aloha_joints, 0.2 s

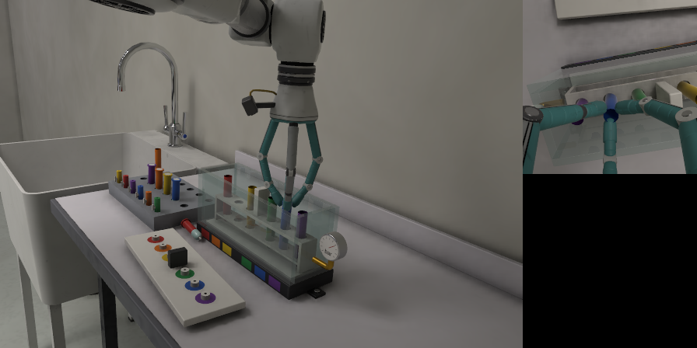R joints 65 77 -74 103 82 -82 -9, 494 -515 137, 1 0 -100, 82 57 0, 12, tips 0 -11 199, 10 7 199, -11 7 199. Torso joints 484. Base. Camera -109 -895 411, 77 56 -30, 60 -80 5
[1.126, 1.345, -1.289, 1.793, 1.431, -1.437, -0.159, 0.07, 0.000, -0.011, 0.199, 0.010, 0.007, 0.199, -0.011, 0.007, 0.199, 0.484, 0.000, 0.000, 0.000]

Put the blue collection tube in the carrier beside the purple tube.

[1.117, 1.344, -1.293, 1.793, 1.425, -1.425, -0.157, 0.00, 0.000, -0.006, 0.198, 0.003, 0.005, 0.196, -0.001, 0.001, 0.195, 0.484, 0.000, 0.000, 0.000]
